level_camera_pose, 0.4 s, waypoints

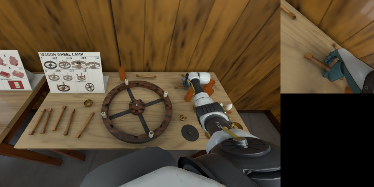R 368 688 615, 0 100 0, 1 0 100, 27, tips 15 26 124, 24 68 126, 6 68 125, -10 41 66, -21 39 60. Base. Camera 1503, 0 78 62, 100 0 0
R592672404500600500501500600027t500500500i500500500m500500500r500500500l500500500 B500500500

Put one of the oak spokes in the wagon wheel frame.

R592672404500600500501500600011t500508500i500489500m500491500r500499500
